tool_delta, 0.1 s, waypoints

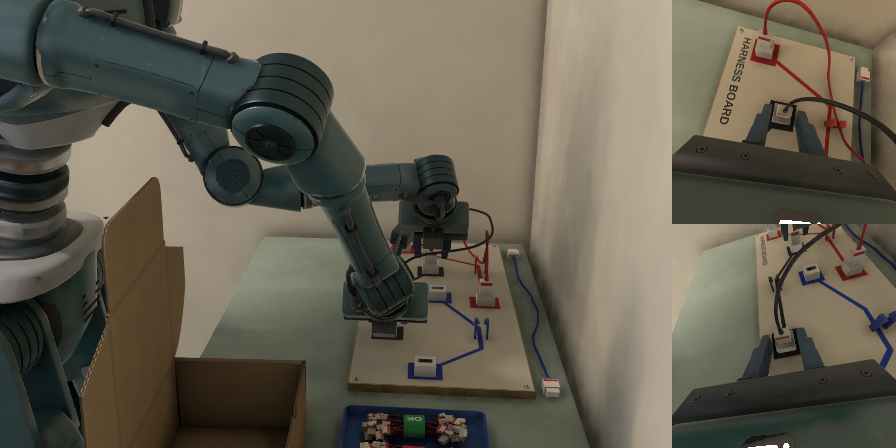R 73 508 1136, 9 57 82, 99 0 -11, 35. L 161 500 1386, 6 77 64, 100 1 -10, 34. Base. Camera 1335, 0 31 95, 100 0 0

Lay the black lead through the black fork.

R502500492500500500500 L501498493500500502500 B500501500
